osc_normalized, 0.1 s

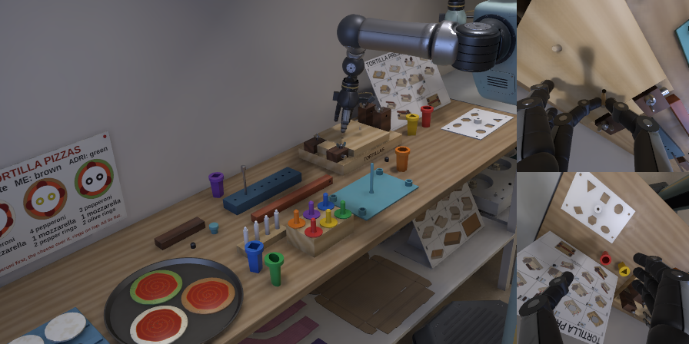R 473 -353 320, 0 0 -100, -64 77 0, 90, tips 0 -54 145, 23 53 146, 0 53 146, -23 53 147. L 611 117 118, 10 11 -99, -69 73 1, 3, tips 0 12 145, 23 -78 145, 0 -9 146, -23 -78 144. Base. Camera -619 1546 949, 68 -56 -47, -66 -74 -8

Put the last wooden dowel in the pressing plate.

[0.000, 0.000, 0.000, 0.000, 0.000, 0.000, -0.43, 0.000, 0.000, 0.000, 0.000, 0.000, 0.000, 0.000, 0.000, 0.000, 0.000, 0.000, 0.000, 0.000, 0.000, 0.000, 0.000, 0.000, 0.000, 1.00, 0.000, -0.008, -0.004, 0.000, 0.000, 0.000, 0.000, -0.007, 0.008, 0.000, 0.007, 0.007, 0.000, 0.000, 0.000]
